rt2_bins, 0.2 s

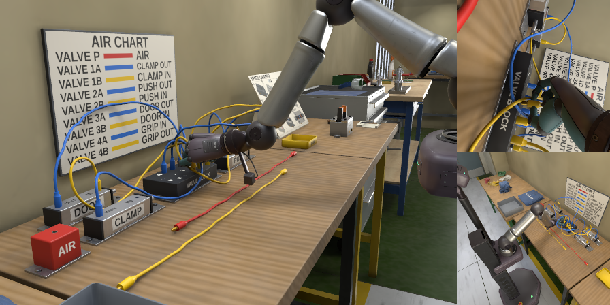R 729 54 72, 73 -51 -45, 61 79 10, 2, tips 15 34 106, 22 57 108, 6 45 62, -10 43 56, -22 42 51. Base. Camera 126 967 366, 45 -86 -24, -89 -46 -2

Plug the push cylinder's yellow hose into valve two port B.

0 128 128 128 128 128 128 255 128 128 128 128 128 128 128 128 128 128 128 128 128 128 128 128 128 128
